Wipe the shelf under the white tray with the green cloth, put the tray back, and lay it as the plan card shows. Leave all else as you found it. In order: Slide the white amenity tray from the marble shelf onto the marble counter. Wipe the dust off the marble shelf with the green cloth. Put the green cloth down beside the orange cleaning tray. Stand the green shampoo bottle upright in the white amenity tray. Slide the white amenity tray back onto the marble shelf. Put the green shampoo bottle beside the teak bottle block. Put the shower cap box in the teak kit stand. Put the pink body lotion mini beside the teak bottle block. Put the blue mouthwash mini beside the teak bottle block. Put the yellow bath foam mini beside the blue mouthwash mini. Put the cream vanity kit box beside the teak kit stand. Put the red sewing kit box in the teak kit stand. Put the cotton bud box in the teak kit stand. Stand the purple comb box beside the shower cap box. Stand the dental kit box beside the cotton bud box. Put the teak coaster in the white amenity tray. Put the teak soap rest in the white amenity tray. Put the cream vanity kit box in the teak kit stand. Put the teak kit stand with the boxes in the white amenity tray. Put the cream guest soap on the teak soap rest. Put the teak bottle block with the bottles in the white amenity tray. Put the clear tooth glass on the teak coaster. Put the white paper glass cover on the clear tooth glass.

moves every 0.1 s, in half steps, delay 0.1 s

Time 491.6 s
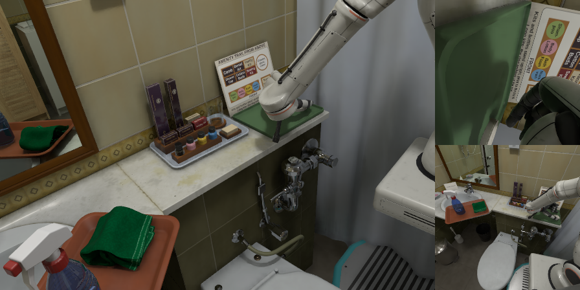C534 R556636513572541557438500578048t521519676i521614678m509562605r486557594l469555585e600528436

R501500501
R501510501
R501522501
R501526501
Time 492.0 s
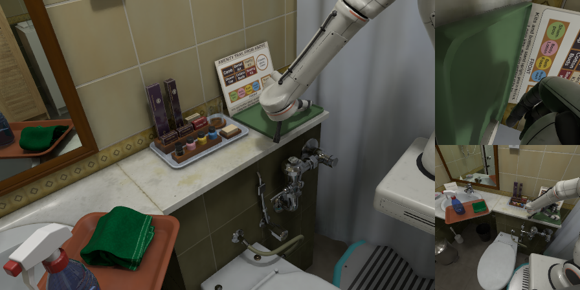C534 R555637513571541557437500578048t521519676i521614678m509562605r486557594l469555585e598529436

R501522501
R503512500
hold
hold
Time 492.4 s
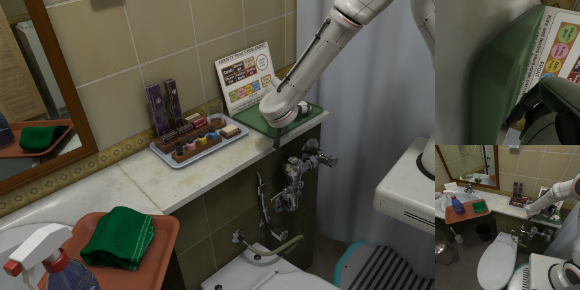C534 R555641513571540557437500578048t521519676i521614678m509562605r486557594l469555585e596531437

hold
Rt500507500i500495500
hold
Rt500506500i500495500
Rt500504500i500495500
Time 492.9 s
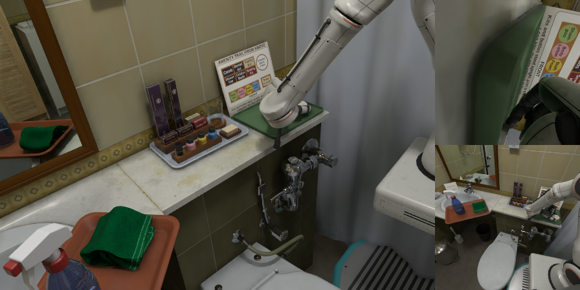C534 R555641513571541557437500578040t521524676i521610678m509562605r486557594l469555585e596531437

Rt500503500i500495500
Rt500499500i500499500
Rt501503500i501497500m500500499r500500499l501500499
Rt501508499i501493499m500500495r500500496l501501496
hold
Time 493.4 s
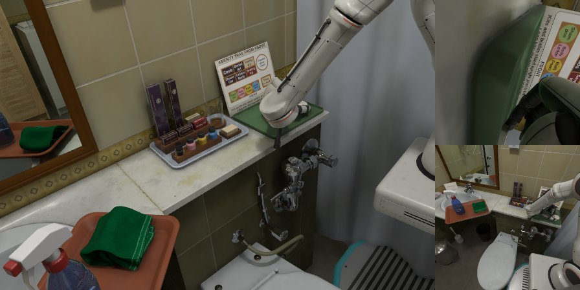C534 R555641513571541557437500578037t521526677i522606678m509562603r486557592l470556583e596531437

Rt500509499i500492499m500500495r500500496l501501496
Rm500500496r500500496l501501496
Rm500500496r500500496
Ri501492499m500500496r499501496l500501497
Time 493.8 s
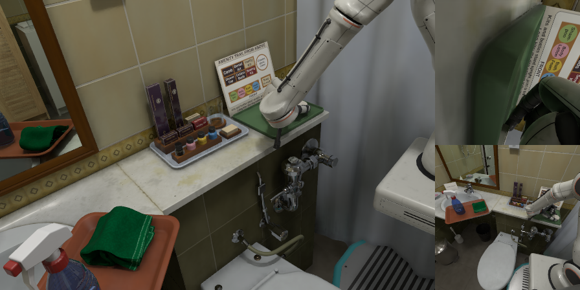C534 R555641513571541557437500578036t521527677i521606678m509562598r486557587l470557578e596531437

R503488500t501508499m500500496r499501496l500501497
R503468500m500500496r500501496l500501497
R489452497501496501500m500500496r500501496l500501497
R465446491501490501500
